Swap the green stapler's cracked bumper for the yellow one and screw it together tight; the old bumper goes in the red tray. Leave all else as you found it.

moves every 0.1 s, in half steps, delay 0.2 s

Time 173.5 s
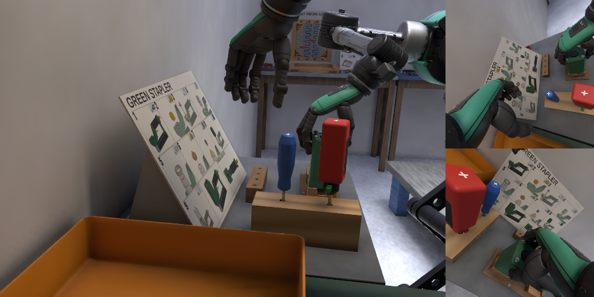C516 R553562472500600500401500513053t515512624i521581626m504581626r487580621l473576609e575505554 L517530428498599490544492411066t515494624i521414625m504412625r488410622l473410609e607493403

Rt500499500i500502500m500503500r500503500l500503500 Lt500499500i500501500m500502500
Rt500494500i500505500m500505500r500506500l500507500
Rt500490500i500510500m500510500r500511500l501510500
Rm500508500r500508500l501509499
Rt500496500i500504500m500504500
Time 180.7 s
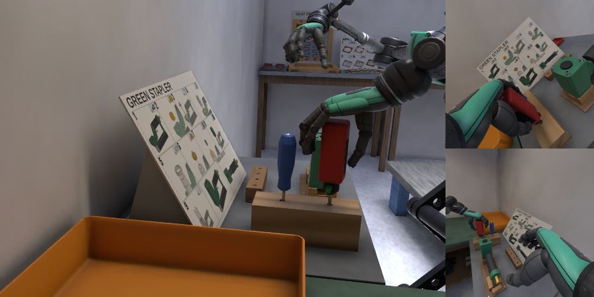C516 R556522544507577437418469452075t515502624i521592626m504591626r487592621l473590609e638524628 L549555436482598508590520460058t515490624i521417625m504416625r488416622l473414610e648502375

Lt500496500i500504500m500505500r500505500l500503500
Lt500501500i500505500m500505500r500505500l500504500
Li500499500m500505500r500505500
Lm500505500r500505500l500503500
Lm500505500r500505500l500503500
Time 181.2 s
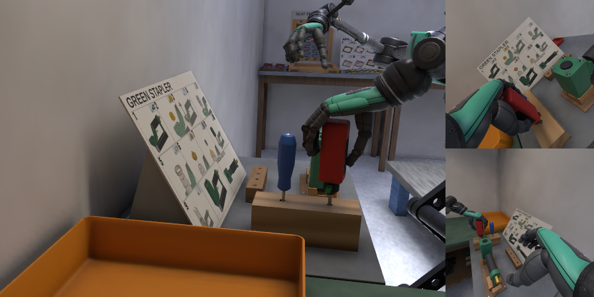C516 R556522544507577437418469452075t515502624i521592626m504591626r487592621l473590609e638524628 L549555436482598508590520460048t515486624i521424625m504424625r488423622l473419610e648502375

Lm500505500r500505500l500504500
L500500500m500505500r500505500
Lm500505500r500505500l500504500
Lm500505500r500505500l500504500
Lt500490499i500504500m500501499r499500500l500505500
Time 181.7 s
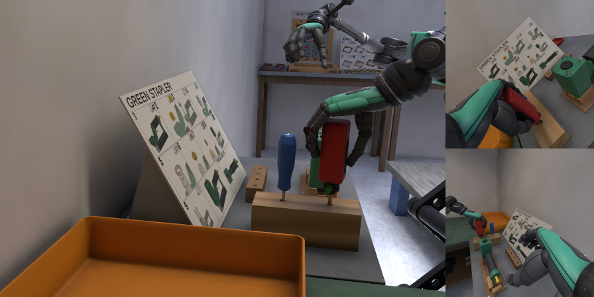C516 R556522544507577437418469452075t515502624i521592626m504591626r487592621l473590609e638524628 L549555436482598508590520460047t515488624i521422625m504431625r488431622l472425610e648502375

L500500500t502471495i499513499m500505498
Lt503456487i499521496m500509496r500498500
Lt504456485i499520495m500514495
Lt505454483i500516496m501518494r500501500l500501500
Lt505454483r500504500l500504500
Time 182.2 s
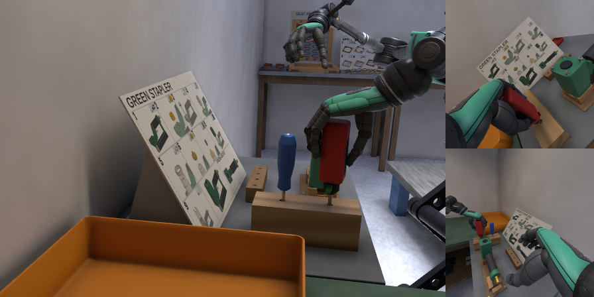C516 R556522544507577437418469452075t515502624i521592626m504591626r487592621l473590609e638524628 L549555436483598508590519460038t515484624i521431624m504432625r487432622l472430610e648502375

hold
Li499516495m500518493
hold
Lt505454482r501507498
R496500502502500498500
R494500504504500498500 Lr500504498
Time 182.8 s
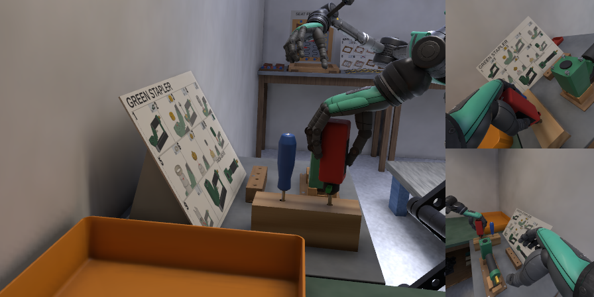C516 R556522544507577437418469452075t515502624i521592626m504591626r487592621l473590609e638524628 L549555436483598507590518460037t515483624i521432624m504432626r487435622l472434610e648502375

R494500504508500497500 Lr500501499
R492500505510502497500e492476503
R490498505512502497500e488470501 Lr501504499
R490498501512498497500e482472499
R488496497512498497500e478470497
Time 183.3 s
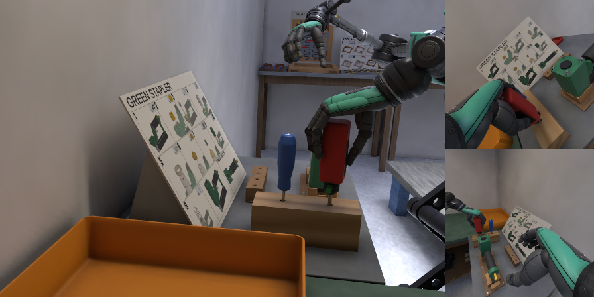C516 R555522545508580441417473452075t515502624i521592626m504591626r487592621l473590609e637520628 L549555436483598507590518460037t516483624i520432624m504433626r487436621l472434610e648502375

R487496491514496497500
R487494483514494497500 Lr500503499
R488496475512494495500e463468490
R488496469510492495500
R489496461506490494500e455472485
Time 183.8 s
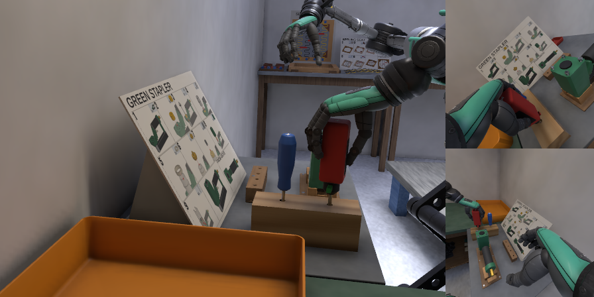C516 R552521544511586450418480447075t515502624i521592626m504591626r487592621l473590609e630511627 L549555436483598507590518460037t516483624i520432624m504433626r488437621l472434610e648502375

R491492454504488494500e449484481 Le502494500
R495496450499488492500e438524478 Lt503454482r500502500e502494498
R495496450495488492500e440538474
R495498446491488489500e440540472
R497496448487488489500e448536471 Lt502454482m501518492r500499500
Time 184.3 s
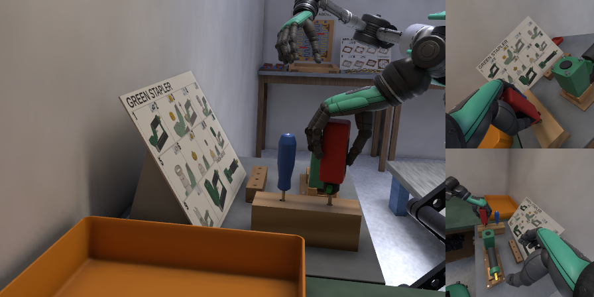C516 R550520532521588458423489438075t515502624i521592626m504591626r487592621l473590609e617507622 L549555436483598507590518460037t516483624i520432624m504433626r487437621l472434610e648502375

R497496456485490489500e458542475
R498496464483492487500e462548472
R496496472483494487500e470550474 Li500515496r501503499
R495498478483496487500e478548477
R493500484481498485500e482550477
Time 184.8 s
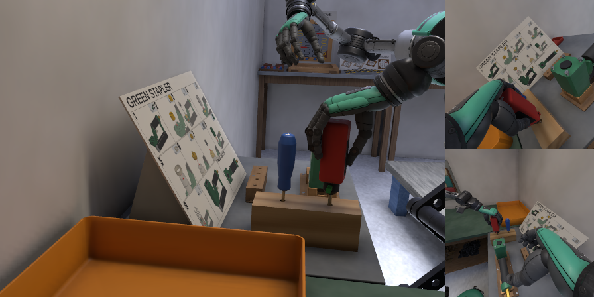C516 R550519520534581453428490431075t515502624i521592626m504591626r487592621l473590609e604518614 L549555436483598507590518460037t515483624i520432624m503432626r487435622l472434610e648501375

R491500493483498485500e489550479
R492502499485500489500e495544482
R492504501487500491500e497538486
R494502500487500491500e499530490
R494502502491502493500e501524492
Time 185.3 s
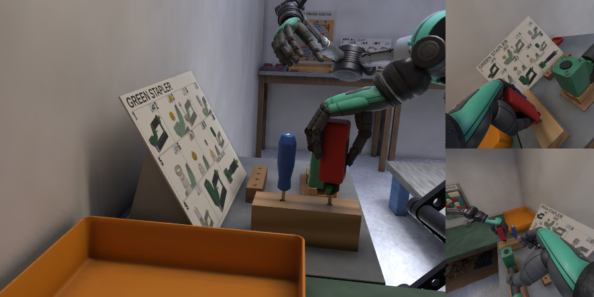C516 R549518516545568442429488431075t515502624i521592626m504591626r487592621l473590609e600531609 L549555436484598508590518460037t515483624i521432624m504432626r487436622l472434610e648501375

R496502502496502494500
hold
R498500500498500500500
hold
hold
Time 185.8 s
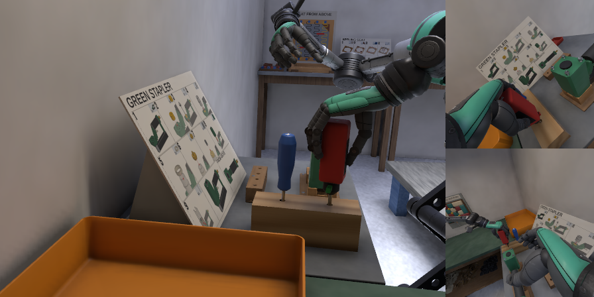C516 R548518516549560436427488433075t515502624i521592626m504591626r487592621l473590609e600536607 L549555436483598508590518460037t515483624i521432624m504432626r487436622l472434610e648501375

hold
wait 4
L498478500
L498454500
L498434502
L498426502e506494500
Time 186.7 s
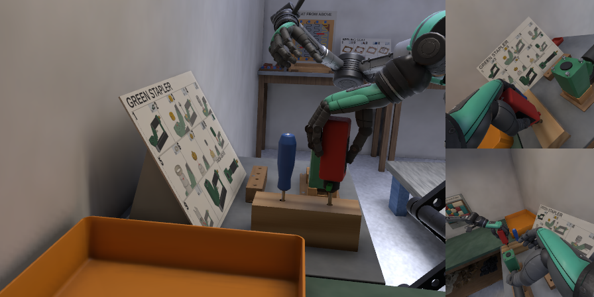C516 R547519516548559436427487433075t515502624i521592626m504591626r487592621l473590609e600537607 L549553436484598508590518460037t515483624i521432624m504432626r487436622l472434610e648501375

L498422504
R498500498500498498500 L498422506
R493502484498494494500 L501416510500504504500
R488502469495490490500 L503412516500506502500
R481502451495486482500 L503406522500506500500
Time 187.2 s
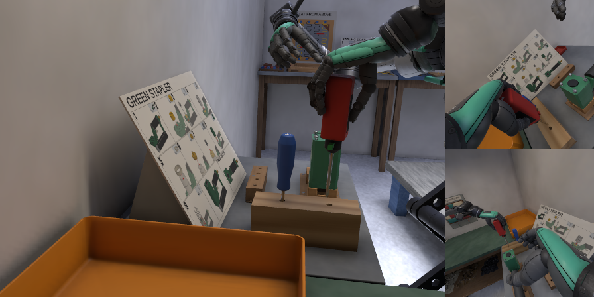C516 R547519515550559436428487432075t515502624i521592626m504591626r487592621l473590609e599537606 L549534437483598508590519460037t515483624i521431625m504432626r487436622l472434610e649497376

R476502437493484478500 L504404530500508500500
R473504428492480476500 L507416542500512502500
R471504424492480474500 L509434553500516500500i500515496m501520491r500503499
R471504420490480475500 L513456569500520500500e471474520
R473504422491482479500 L513476583500524500500
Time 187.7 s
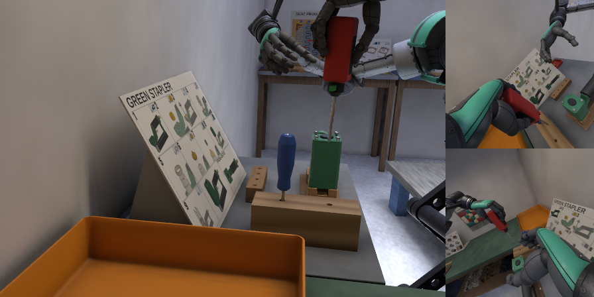C516 R541519500569543443438496422075t515502624i521592626m504591626r487592621l473590609e587539590 L550511446482598509586520452036t515483624i521431625m503432626r487436622l472434610e646488380

R485506431495486482500 L514492589500526500500
R500506444497490488500 L514498589500524502500
R519508461498496494500 L515502573502518502500
R534510472 L511502553502512500500
R542514475 L506500528
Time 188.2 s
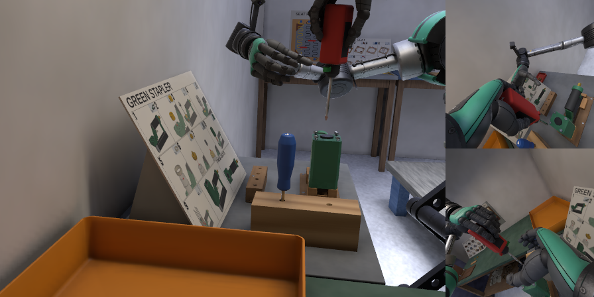C516 R538520481583527452450500414075t515502624i521592626m504591626r487592621l473590609e578537567 L553507468485598512573520435036t515483624i521431625m503432626r487436622l472434610e637480386

R542512475
R539512477
R535510480
R521504489
hold
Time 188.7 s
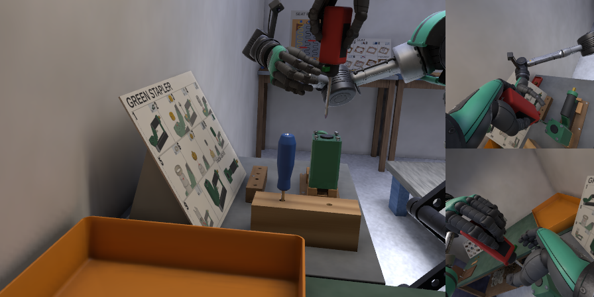C516 R548524475583527451449500414075t515502624i521592626m504591626r487592621l473590609e581543569 L554507473485598514571520432036t515483624i521431625m503432626r487436622l472434610e634478389

R500500502
hold
hold
hold
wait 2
R500494506
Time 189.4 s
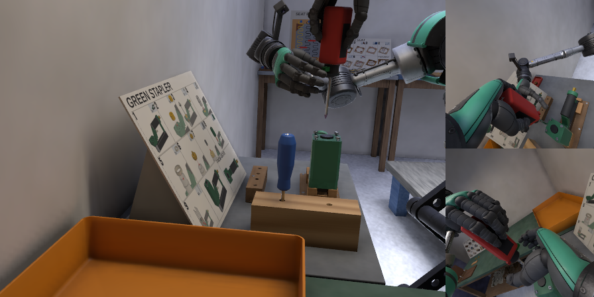C516 R550524474583527451449500414075t515502624i521592626m504591626r487592621l473590609e582544569 L554507473485598514571520432036t515483624i521431625m503432626r487436622l472434610e634479388

R499490512
R499488514
R501490514
R505492514
R507496512
R509498509
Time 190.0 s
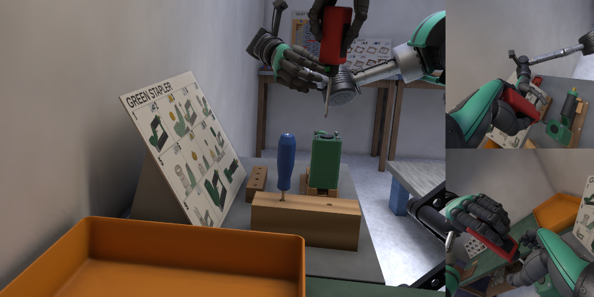C516 R550522477583527451449500414075t515502624i521592626m504591626r487592621l473590609e582544571 L554507473485598514571520432036t515483624i521431625m503432626r487436622l472434610e634479388

R511500509i500498500
R511500511i500496500
R511498511 Lt501454482r500501500
Ri500494501
hold
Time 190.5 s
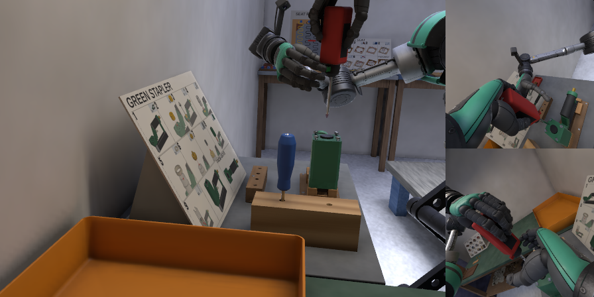C516 R552522479583527451449500414076t515502624i521595625m504591626r487592621l473590609e583544574 L554507473486598514571520432036t516483624i521431625m503432626r487436622l472434610e634479388

hold
Ri500494500
hold
Ri500494500
hold
Ri500494501
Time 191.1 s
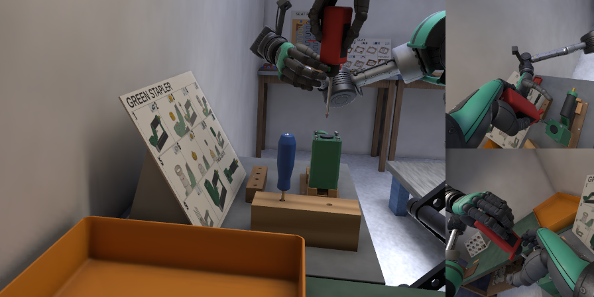C516 R552522480583527451449500414075t515502624i521593625m504591626r487592621l473590609e583545575 L554507473486598514571520432036t515483624i521431625m503432626r487436622l472434610e634479388

hold
Ri500493501
R500500500
R490498493
R477496487
R462492500
R451486519i500502500
R450482531i500504500 L504498498498494500500
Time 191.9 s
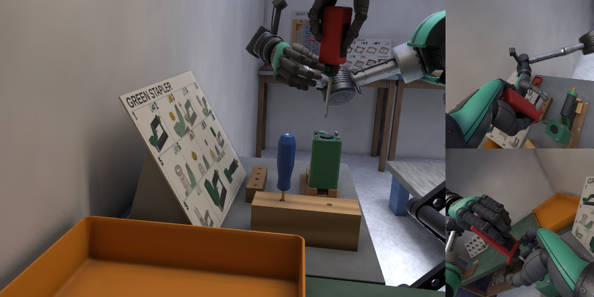C516 R550522479583527451449500414072t515502624i521587626m504591626r487592621l473590609e582543572 L554507473486598514571520432036t514483624i521431625m503432626r487436622l472434610e634479388

R456484537500502504500i500505500 L508500495496486500500
R471486544503508510500 L509502491496478498500
R487490551505512514500 L513504489496472496500t502455482m502521490r500501500
R508496560507516520500 L513504487496470496500
R522500567510520523500 L513506487496470498500
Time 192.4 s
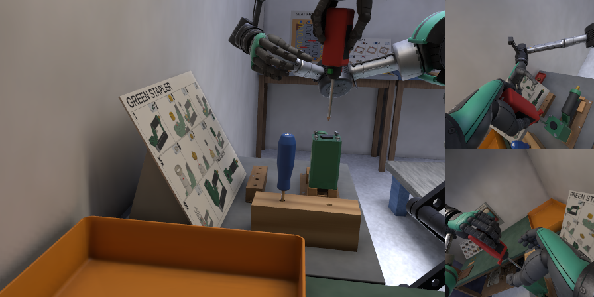C516 R537518488580531448446499416074t515502624i521591626m504591626r487592621l473590609e579537571 L555508471485598510579518441036t514483624i521431625m503432626r487436622l472434610e636477389

R527502570510522525500 L511506491498476498500e508492501
R529502570510522525500 L510506493498484498500i499514496r501500500e502498500
R531502570510522525500 L504512494498492498500e502498500
R531504572510520525500e566488588 L502516498
R531504572510520525500 L502512500
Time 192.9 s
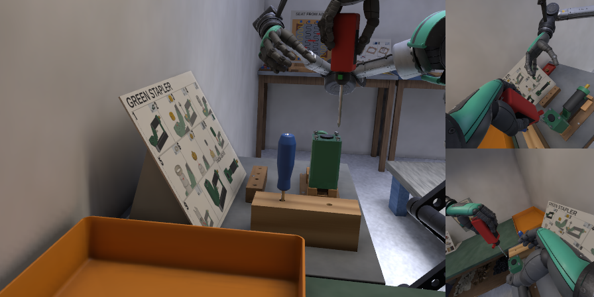C516 R542519506559552438431492428074t515502624i521591626m504591626r487592621l473590609e589539593 L558511468486599504590515460037t513482624i521431625m506431626r487436622l472434610e640473389

R531502574510520525500 Lt505455483r500502499
R531504574510522525500
R530504568510520523500
R523502549507512516500
R514502527505506508500
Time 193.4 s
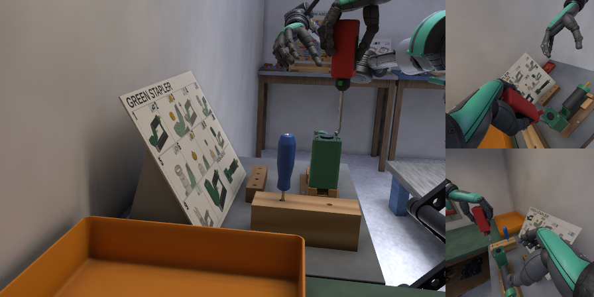C516 R549520525533568434421481441074t515502624i521591626m504591626r487592621l473590609e611533616 L558513468486599504590514460037t513482624i521431625m506431626r487436622l472434610e640473389

R507502518502504504500
R505502518502504504500 Lt506455482m499522490r500502499
R507500516502504506500e529466512
R509500515e527492510
R509500517502504504500e516518503
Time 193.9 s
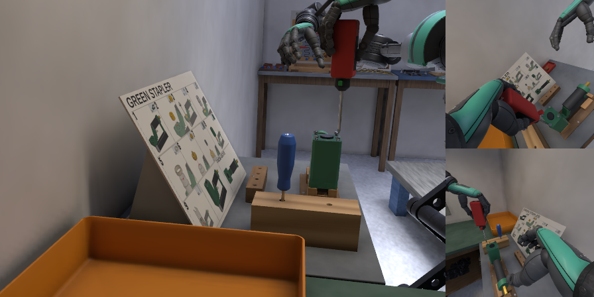C516 R552521534520574436419475447074t515502624i521591626m504591626r487592621l473590609e625521625 L558513468486599504590514460037t514483624i521431625m505431626r487436621l472434610e640473389

R509502519502504506500e514540499
R507500522502504506500
R512500529503506508500
R516502537505508510500
R512502527503506508500
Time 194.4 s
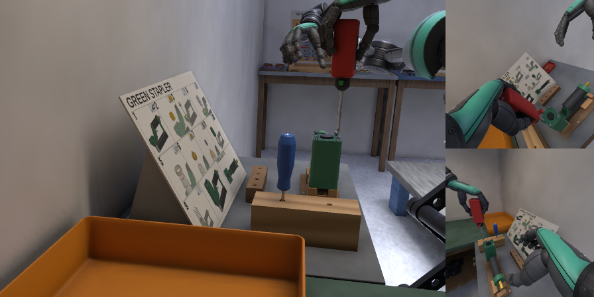C516 R554522539513576436418472450074t515502624i521591626m504591626r487592621l473590609e630527626 L558513468486599504590514460036t515482624i521431625m504432625r487437621l472434610e640473389

R505500510
R500500502502500500500
R500498500
hold
hold
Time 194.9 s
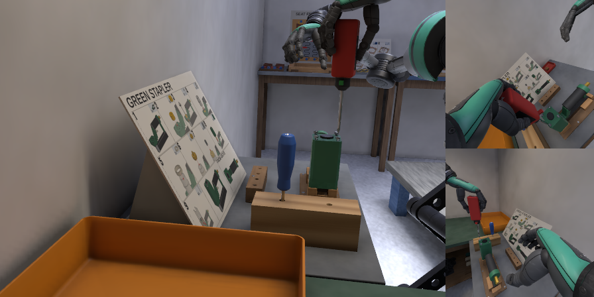C516 R556522544507577437418469452074t515502624i521591626m504591626r487592621l473590609e633537624 L558513468486599504590514460036t515482624i521431625m504432625r487437621l472434610e640473389

hold
L502502502
L502506502
L502508502
L502510502
L502510502t502455482i500515496r501501500
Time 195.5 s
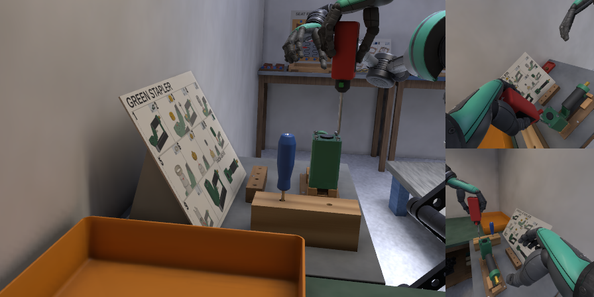C516 R556522544508578437418469452074t515502624i521591626m504591626r487592621l473590609e633537624 L558515468486599504590514460036t515482624i521431625m504432625r487437621l472434610e640474389

L502510500
L502512500
L502516500
L500518498
hold
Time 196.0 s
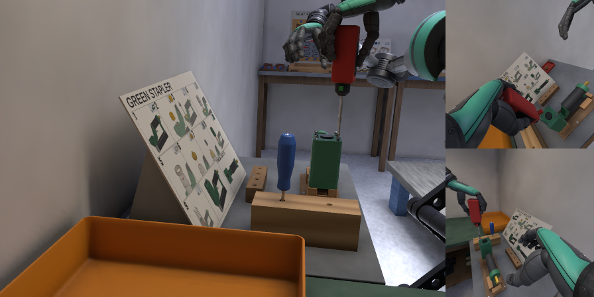C516 R556522544507578437418469452074t515502624i521591626m504591626r487592621l473590609e633537624 L559516469485599504590515460036t515482624i521431625m504432625r487437621l472434610e640474389

hold
hold
hold
hold
hold
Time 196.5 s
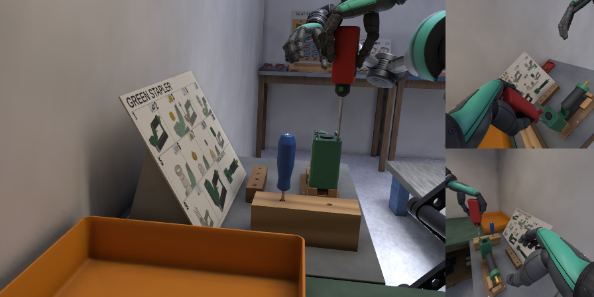C516 R556522544508577437418469452074t515502624i521591626m504591626r487592621l473590609e633537624 L559517469485599504590515460036t515482624i521431625m504432625r487437621l472434610e640474389

hold
hold
hold
L500516498
hold
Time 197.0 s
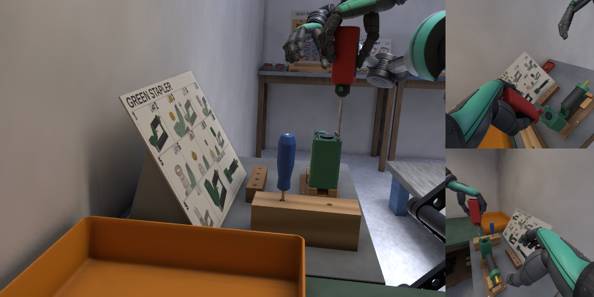C516 R556522544507577437418469452074t515502624i521591626m504591626r487592621l473590609e633537624 L559517469485599504590515460036t515482624i521431625m504432625r487437621l472434610e640474389

hold
hold
Lm501522490r500500501
hold
L500516498
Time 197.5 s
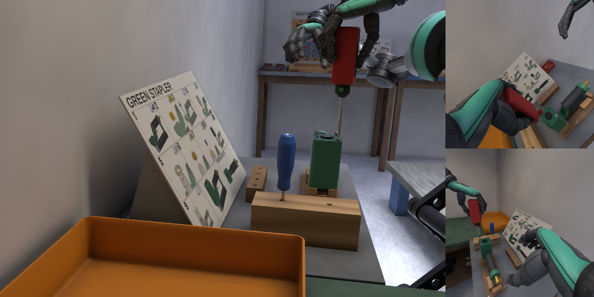C516 R556522544507578437418469452074t515502624i521591626m504591626r487592621l473590609e633537624 L559517469485599504590515460036t515482624i521431625m504432625r487437621l472434610e640474389

Lr500497501
hold
hold
hold
Lr501503498
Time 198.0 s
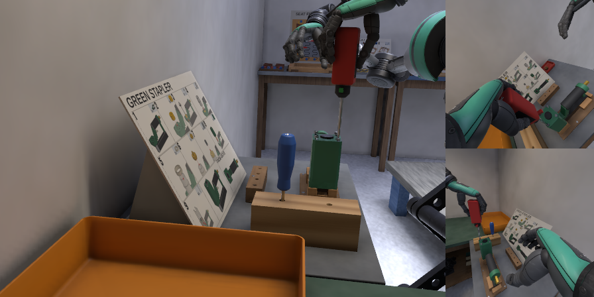C516 R556522544507577437418469452074t515502624i521591626m504591626r487592621l473590609e633537624 L559517469485599504590515460036t515482624i521431625m503432625r487434623l472434610e640474389

L498516498
Lr501505498
Lr500506498
hold
hold
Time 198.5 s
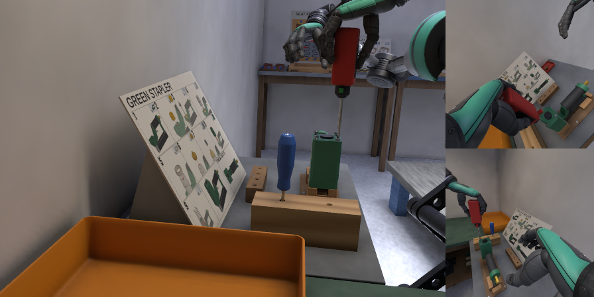C516 R556522544507577437418469452074t515502624i521591626m504591626r487592621l473590609e633537624 L559517469485599504590515460036t515483624i521431625m503432625r488435622l472434610e640474389

Lr501503499
L500514498
hold
hold
L498516500t494454482m502517492
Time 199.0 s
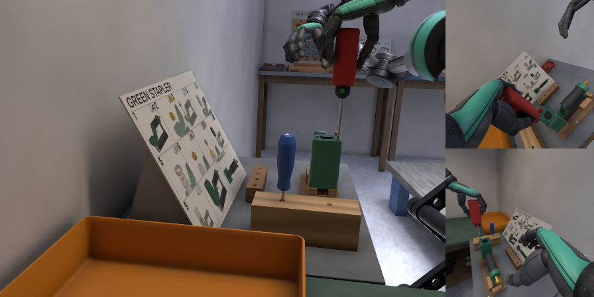C516 R556522544507578437418469452074t515502624i521591626m504591626r487592621l473590609e633537624 L559518468486599504591515460036t520483624i520431625m503434624r488438621l472434610e640474389

Lt486455482i501516496m502513494
Lt484455482
Lt483454481i502516496
Lt482454481
hold
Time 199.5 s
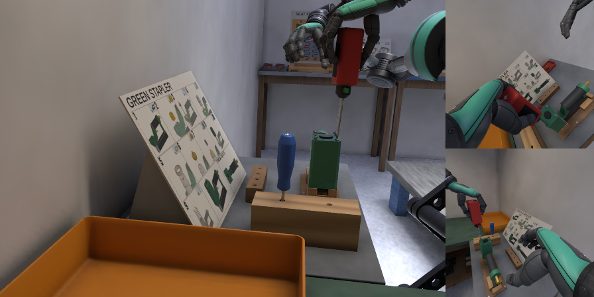C516 R556522544507578437418469452074t515502624i521591626m504591626r487592621l473590609e633537624 L559518468485599505591515462033t529482624i519431624m503438623r488439621l472434610e640474389

hold
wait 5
L498510500498492500500
L498506500498480500500
L498502500498476500500
L498498500498474500500t485454481m502515494
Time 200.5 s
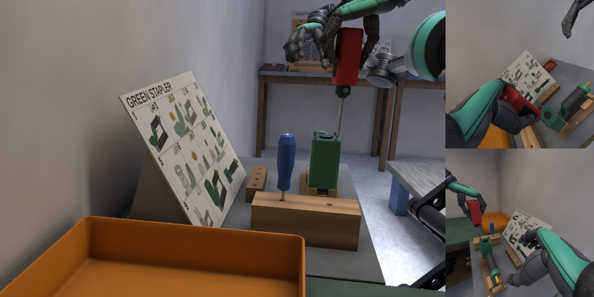C516 R556522544507578437418469452074t515502624i521591626m504591626r487592621l473590609e633537624 L559518468486599504592515463033t528482624i520431624m503438623r488439621l472434610e640473390

L498496500498474500500
L498494500500474500500t488455482
L498494500500474500500
L498492500500474500500t491455482i500515496r500504499e490482525
L500492500498474500500r500506498e483490519
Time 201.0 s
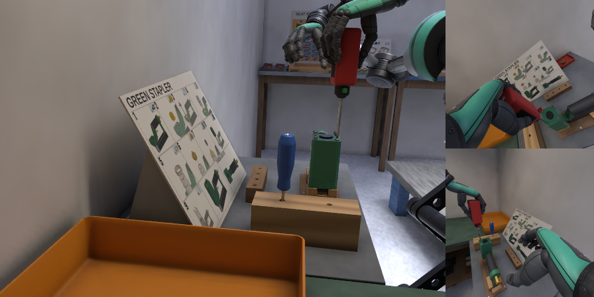C516 R556522544508578437418469452074t515502624i521591626m504591626r487592621l473590609e633537624 L558517468486599499599514492036t517482624i521430625m505433625r488437621l472434610e639465397

L502492500498472502500e477496518
L502490500500472500500t496456482i499513496e475498518
L500488500500474500500t499456483r501504499e475500516
L502484500500484500500e481504509
R502500500 Lt506457484i499511497m499523491e488506501
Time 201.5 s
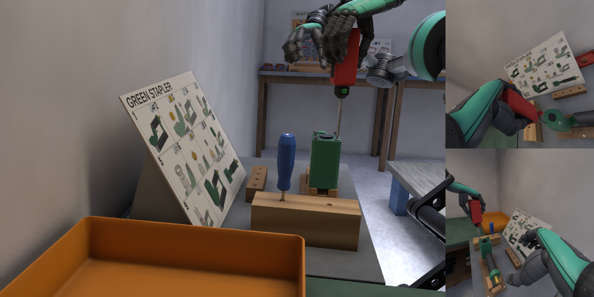C516 R556522544508578437418469452074t515502624i521591626m504591626r487592621l473590609e633537624 L558517468486599495597515519036t507482624i522432625m506430626r487437621l472434610e634463402

L502496500t511458485i499509498r501508497
Lt513458485
Lt514457485i499510498m500523490
hold
Lt512456484i499512497r501506498
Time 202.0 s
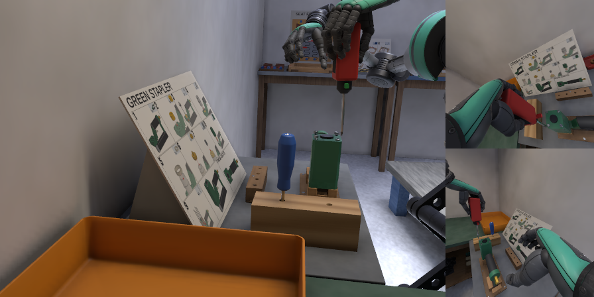C516 R556522543508578437418469452074t515502624i521591626m504591626r487592621l473590609e633537624 L558515468486599494595515526035t503481623i522433625m505429626r487436621l472434610e631463403

Li499513496r501504499
Lt510456483r501502500
Lt509456483r501500500
hold
L498496504500508500500t508456483m498522491r500499500
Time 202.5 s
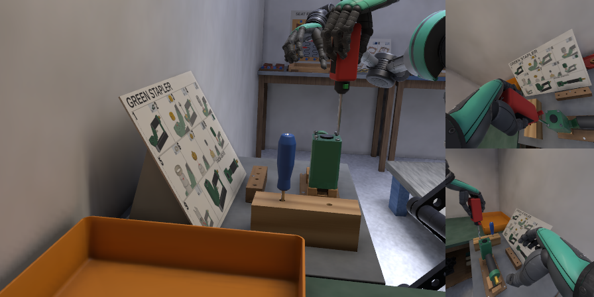C516 R556522544508578437418469452074t515502624i521591626m504591626r487592621l473590609e633537624 L558515468486599494595515526036t511482624i523431625m507430626r487439621l472434610e631463403

L497492508500516500500r500501500
L493490512500524500500
L489490515500530500500
L487488517500532500500i498516496r500497501
L489488517500530500500
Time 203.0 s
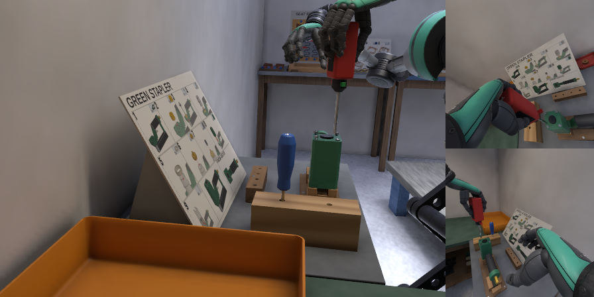C516 R556522544508578437418469452074t515502624i521591626m504591626r487592621l473590609e633537624 L557514470486599496598514515036t515482624i522430625m504431626r488440621l472434610e631465402

L491490515502526500500
L493494510502520502500
L495496508500516502500
L497498508500512500500e494512494
L497498508502510500500
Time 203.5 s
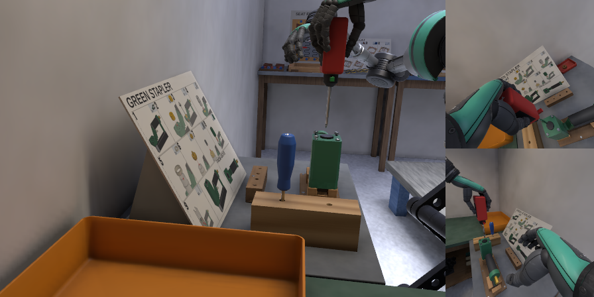C516 R556522544508578437418469452074t515502624i521591626m504591626r487592621l473590609e633537624 L554512474485599500598514490036t515481624i521430625m504431626r487439621l472434610e631468399

L494498506502510500500
L496498506500512500500
L496500506500512500500
L497498508500512500500
L497498508500510500500
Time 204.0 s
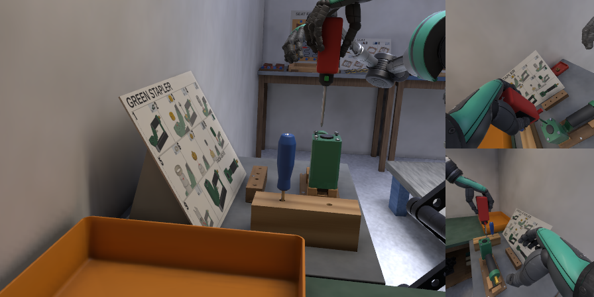C516 R556522544508578437418469452074t515502624i521591626m504591626r487592621l473590609e633537624 L552513476486599502597514479036t515481624i521430625m504431626r487439621l472434610e629471398

L495498508500510500500
L494500506500512502500
L496500506502512502500
L496498506502512500500
L496498506500510500500
